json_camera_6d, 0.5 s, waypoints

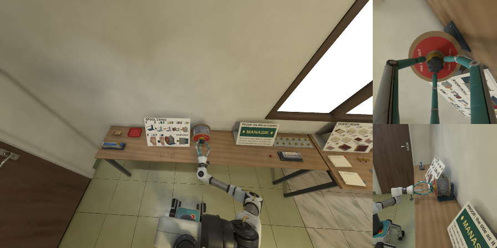R 141 169 1142, 6 -79 61, -94 17 30, 56, tips 0 -35 200, 30 17 199, -30 17 199. Base. Camera 1906, 0 -61 -79
{"arm": {"position": [0.141, 0.169, 1.142], "rotation": [0.343, 0.588, 0.733, -0.938, 0.168, 0.305], "gripper": 0.056, "thumb": [0.000, -0.035, 0.200], "index": [0.030, 0.017, 0.199], "middle": [-0.030, 0.017, 0.199]}, "base": [0.000, 0.000, 0.000]}

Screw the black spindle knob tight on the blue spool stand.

{"arm": {"position": [0.141, 0.169, 1.143], "rotation": [0.998, 0.047, -0.033, -0.002, 0.610, 0.793], "gripper": 0.056, "thumb": [0.000, -0.035, 0.200], "index": [0.031, 0.018, 0.199], "middle": [-0.030, 0.017, 0.199]}, "base": [0.000, 0.000, 0.000]}
